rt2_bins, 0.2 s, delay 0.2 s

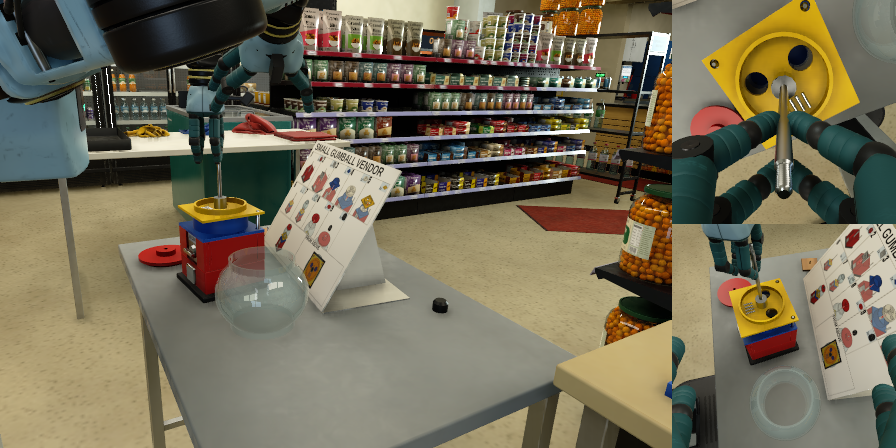R 364 -99 396, 16 73 -66, 98 -21 0, 112, tips 19 -70 129, 19 69 130, -19 69 130, -19 -70 129. L 344 140 269, 0 0 -100, -40 -91 0, 1, tips 19 8 130, 19 -9 130, -19 -4 130, -19 5 130. Base. Camera 81 -807 432, 49 82 -30, 87 -50 3

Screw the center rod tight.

0 128 128 128 128 128 128 0 128 128 128 128 128 128 128 128 128 128 128 128 135 129 128 126 128 41 255 128 128 128 128 128 128 128 128 128 128 128 128 128 128 128
